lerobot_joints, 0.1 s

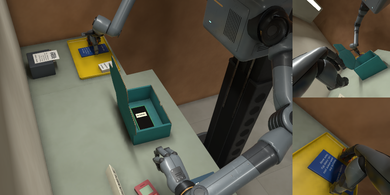R joints 50 79 -93 94 49 -69 140, 493 -531 32, 0 -1 -100, -2 -100 1, 82, tips 17 -1 124, 28 97 125, 6 97 125, -13 40 66. L joints 28 60 -27 58 149 -92 -101, 523 320 156, 5 -71 -71, -5 70 -71, 30, tips 17 -24 124, 26 -70 125, 6 -70 125, -13 -40 67. Torso joints 777. Base. Camera 837 774 979, -33 -63 -70, -91 42 5
{"right_j1.pos": 50.5, "right_j2.pos": 78.9, "right_j3.pos": -93.5, "right_j4.pos": 94.3, "right_j5.pos": 49.1, "right_j6.pos": -69.2, "right_j7.pos": 139.8, "right_grip.pos": 85, "right_thumb_x.pos": 17.1, "right_thumb_y.pos": -1.1, "right_thumb_z.pos": 124.0, "right_index_x.pos": 28.2, "right_index_y.pos": 96.8, "right_index_z.pos": 124.6, "right_middle_x.pos": 5.6, "right_middle_y.pos": 97.4, "right_middle_z.pos": 124.5, "right_ring_x.pos": -13.1, "right_ring_y.pos": 40.4, "right_ring_z.pos": 66.3, "left_j1.pos": 28.3, "left_j2.pos": 59.8, "left_j3.pos": -27.1, "left_j4.pos": 58.4, "left_j5.pos": 148.8, "left_j6.pos": -91.6, "left_j7.pos": -100.8, "left_grip.pos": 31, "left_thumb_x.pos": 17.1, "left_thumb_y.pos": -24.1, "left_thumb_z.pos": 123.8, "left_index_x.pos": 25.6, "left_index_y.pos": -70.1, "left_index_z.pos": 125.1, "left_middle_x.pos": 5.6, "left_middle_y.pos": -70.4, "left_middle_z.pos": 124.7, "left_ring_x.pos": -13.1, "left_ring_y.pos": -40.0, "left_ring_z.pos": 66.6, "t1.pos": 776.7, "forward.pos": 0.0, "left.pos": 0.0, "turn_left.pos": 0.0}

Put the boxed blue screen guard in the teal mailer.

{"right_j1.pos": 49.5, "right_j2.pos": 77.6, "right_j3.pos": -93.6, "right_j4.pos": 92.9, "right_j5.pos": 48.3, "right_j6.pos": -68.4, "right_j7.pos": 140.5, "right_grip.pos": 80, "right_thumb_x.pos": 17.1, "right_thumb_y.pos": 3.9, "right_thumb_z.pos": 124.0, "right_index_x.pos": 28.2, "right_index_y.pos": 92.8, "right_index_z.pos": 124.6, "right_middle_x.pos": 5.6, "right_middle_y.pos": 93.4, "right_middle_z.pos": 124.5, "right_ring_x.pos": -13.1, "right_ring_y.pos": 40.3, "right_ring_z.pos": 66.0, "left_j1.pos": 28.3, "left_j2.pos": 59.8, "left_j3.pos": -27.1, "left_j4.pos": 58.4, "left_j5.pos": 148.9, "left_j6.pos": -91.7, "left_j7.pos": -100.8, "left_grip.pos": 31, "left_thumb_x.pos": 17.1, "left_thumb_y.pos": -23.7, "left_thumb_z.pos": 123.8, "left_index_x.pos": 25.6, "left_index_y.pos": -70.0, "left_index_z.pos": 125.1, "left_middle_x.pos": 5.6, "left_middle_y.pos": -70.3, "left_middle_z.pos": 124.7, "left_ring_x.pos": -13.1, "left_ring_y.pos": -40.0, "left_ring_z.pos": 66.7, "t1.pos": 776.7, "forward.pos": 0.0, "left.pos": 0.0, "turn_left.pos": 0.0}
